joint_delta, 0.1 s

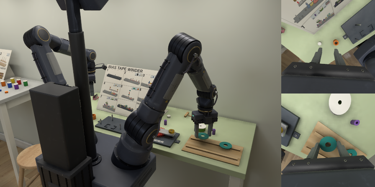R joints 14 14 -11 115 -22 44 -50, 356 -370 47, 0 0 -100, 64 -77 0, 55. L joints 56 3 52 114 -25 65 -37, 354 296 151, 0 0 -100, -70 -71 0, 38. Torso joints 493. Base. Camera -662 -608 663, 81 46 -37, 48 -87 -2

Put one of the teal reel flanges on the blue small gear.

R445466517531485530573495 B500500500
